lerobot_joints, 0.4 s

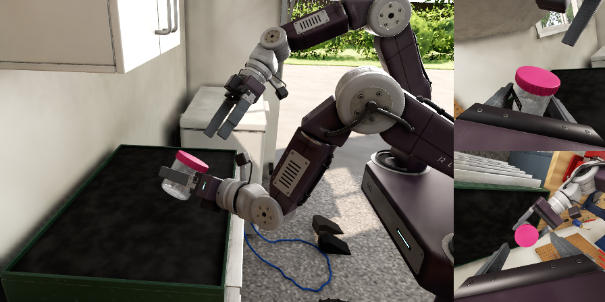R joints 2 17 97 49 43 130, 552 -75 243, 50 49 -71, -39 87 32, 100. L joints -10 52 107 152 66 -24, 636 -28 145, 81 -58 -9, -52 -65 -55, 79. Torso joints 734. Camera 484 643 515, 5 -91 -41, -100 -7 2
{"right_j1.pos": 2.4, "right_j2.pos": 17.1, "right_j3.pos": 97.5, "right_j4.pos": 48.8, "right_j5.pos": 42.6, "right_j6.pos": 130.3, "right_grip.pos": 91, "left_j1.pos": -10.1, "left_j2.pos": 51.7, "left_j3.pos": 106.8, "left_j4.pos": 152.2, "left_j5.pos": 65.7, "left_j6.pos": -23.8, "left_grip.pos": 72, "t1.pos": 733.6}

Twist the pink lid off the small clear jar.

{"right_j1.pos": -5.3, "right_j2.pos": 21.1, "right_j3.pos": 90.1, "right_j4.pos": 27.4, "right_j5.pos": 39.4, "right_j6.pos": 163.4, "right_grip.pos": 91, "left_j1.pos": -10.6, "left_j2.pos": 50.7, "left_j3.pos": 109.1, "left_j4.pos": 151.6, "left_j5.pos": 67.0, "left_j6.pos": -25.5, "left_grip.pos": 63, "t1.pos": 733.6}
